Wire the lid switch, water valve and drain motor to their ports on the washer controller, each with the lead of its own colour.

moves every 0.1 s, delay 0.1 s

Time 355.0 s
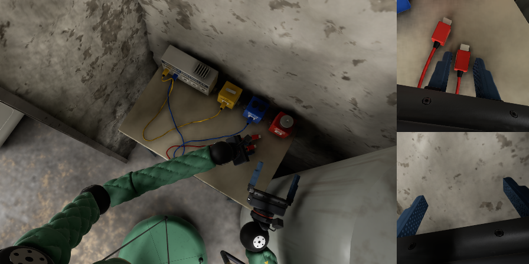C578 R559751274535479591593517468110e574796108 L553843304562576520531500405032e400815251

hold
hold
hold
hold
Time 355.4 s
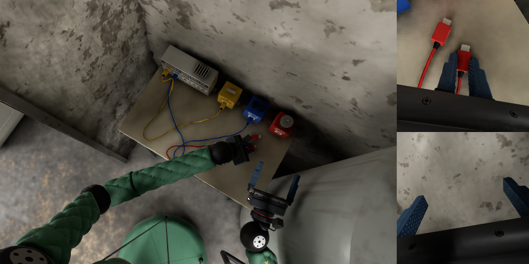C578 R559751274535479591593517468110e574796108 L553843304562576520531500405017e401815251

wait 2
L499490500500498499500
L502481500500495499500
L510473500500487500500
L518469501500479501500
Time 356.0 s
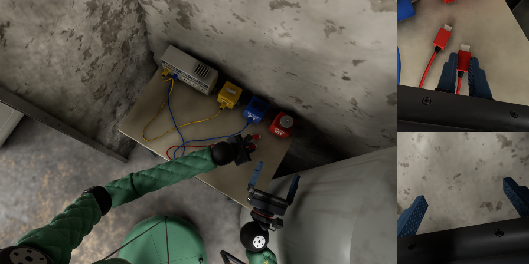C578 R559751274535479591593517468110e574796108 L555836305560575526540499409017e405816247

L526475501500475501500
L530484502500474500500
L529495504500474500500
L526503505500474500500e551491486
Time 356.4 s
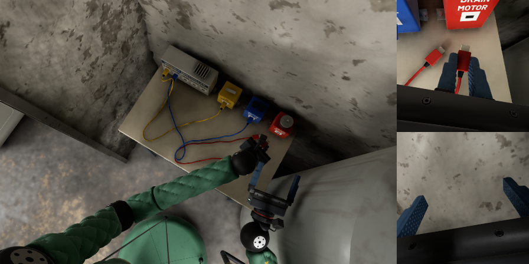C578 R559751274535479591593517468110e574796108 L568829306546576546571499430017e429816233

L517508506500479500500e532490506
L508509506500487500500e517492515
L502505503500494500500e509496512
hold
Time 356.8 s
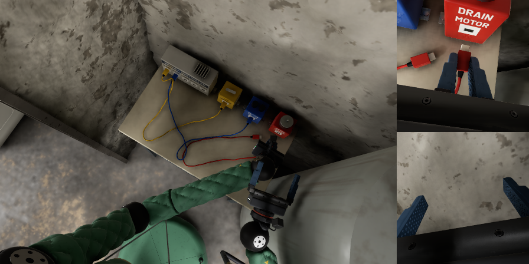C578 R559752274535479591593517468110e574797109 L573833308534576555585499448017e437814236

L499498499
hold
hold
hold
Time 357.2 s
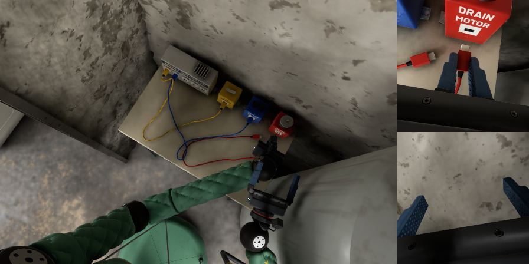C578 R559751274535479591593517468110e574796108 L573833308534576555585499448017e437814236

L503499505501500500500
L506500510
L506499510
L504499508
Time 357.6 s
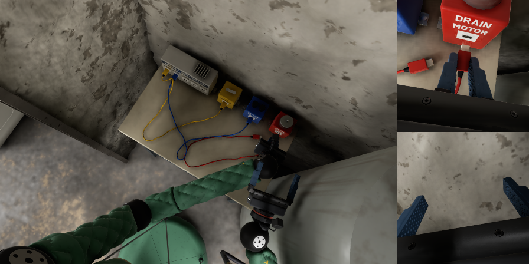C578 R559751274535479591593517468110e574796108 L576834311534576555585500448017e440812238

L503498507
L503497507
L503498507
L504498508
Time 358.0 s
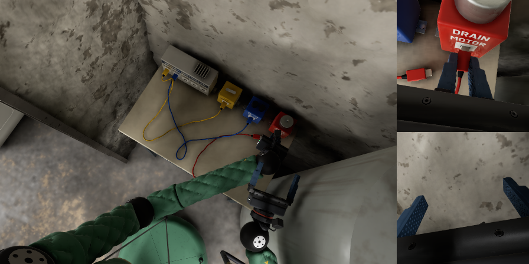C578 R559751274535479591593517468110e574796108 L578834314534576555585500448017e442811240

L504498508
L504498509
L503498507
hold
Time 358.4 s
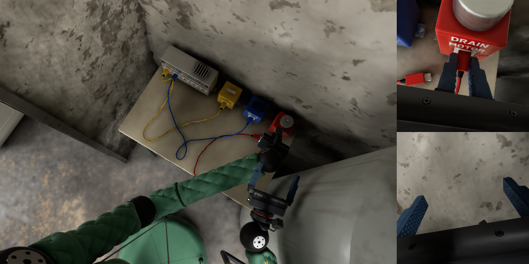C578 R559751274535479591593517468110e574796108 L578834315533577555585500448017e443810241

hold
L501498502
L499499499
L498499498
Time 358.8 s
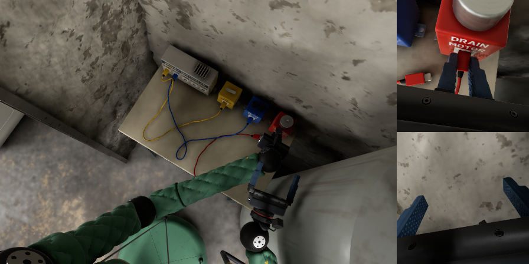C578 R559752274535479591593517468110e574797109 L578834315534576555585500448017e443811240

hold
hold
L498498499500500500515
hold
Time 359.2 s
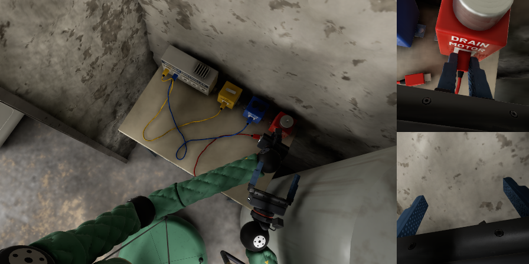C578 R559751274535479591593517468110e574796108 L578834315534576556585500448017e442811240

hold
hold
hold
hold
L495491495500501500500
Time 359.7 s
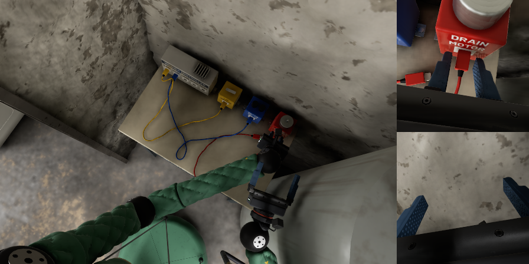C578 R559751274535479591593517468110e574796108 L578834315534576556585500448032e442811240

L490483491500503500500
L481477490499512501500e478503513
L474475491498521501500e464503525
L467481495497525502500e457501531
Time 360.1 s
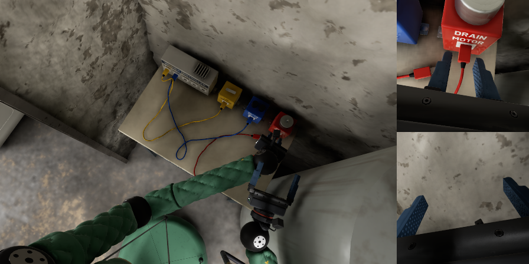C578 R559751274535479591593517468110e574796108 L572826312540577550578501437032e431813244

L465490500497526502500e455497534
L465497504498526502500e455493538
L468504506498526503500e457490539
L474511507498527503500
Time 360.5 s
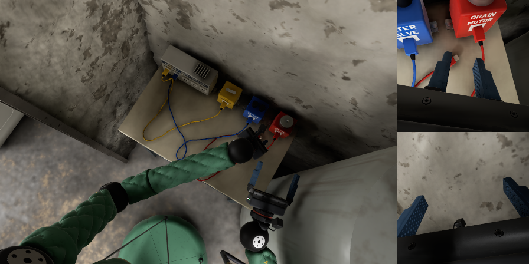C578 R559751274535479591593517468110e574796108 L558823312553580529548500412032e410811259

L481514506498525503500
L489514504499521502500
L496512501499516502500
L499506500499509501500
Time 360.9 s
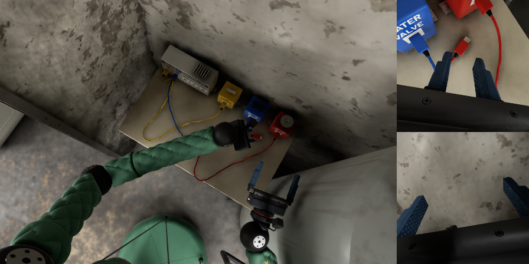C578 R559751274535479591593517468110e574796108 L552830314556582509516500401032e402806271

hold
hold
L498498500
hold
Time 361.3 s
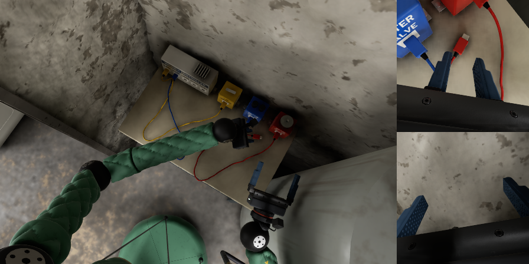C578 R559751274535479591593517468110e574796108 L552831314556583506511500401032e402805272

hold
L507506503501502500507
L515515505501503500500
L516522504
